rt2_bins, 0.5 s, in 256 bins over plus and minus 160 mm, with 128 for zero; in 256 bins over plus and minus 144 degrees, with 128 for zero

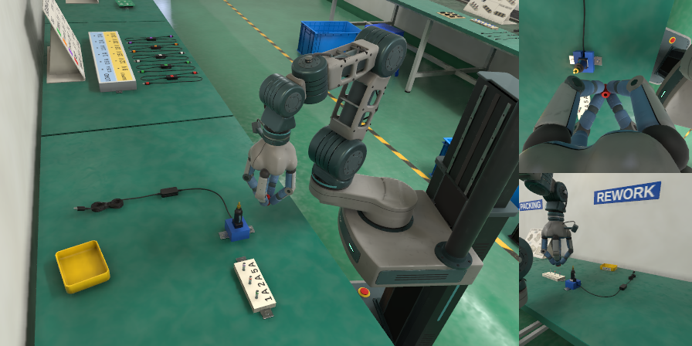R 411 66 932, 1 0 -100, -89 46 -1, 13, tips 0 -16 157, 16 0 157, 0 16 158, -16 0 157. Base. Camera 565 812 1543, -14 -80 -58, -99 11 9

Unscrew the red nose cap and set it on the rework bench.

0 101 132 59 128 128 126 255 128 128 128 128 128 128 128 128 128 128 128 128 128 128 128
